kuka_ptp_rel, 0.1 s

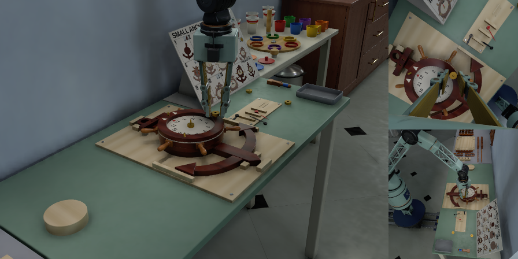R joints 8 42 93 0 45 -123, 856 -113 93, 0 0 -100, -90 -44 0, 31. Torso joints 38. Base. Camera 175 898 657, 53 -71 -46, -80 -60 -1

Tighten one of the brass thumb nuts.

PTP_REL {A1 0.00, A2 0.01, A3 0.01, A4 0.00, A5 -0.02, A6 -8.83}
